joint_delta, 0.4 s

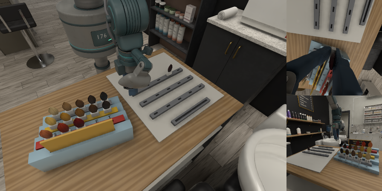R joints 12 51 84 1 45 87, 654 -129 170, 0 1 -100, 99 -16 0, 11. Torso joints 382. Base. Camera 954 -311 551, -52 40 -76, 59 80 2

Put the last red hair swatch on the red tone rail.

R576501423500572459497
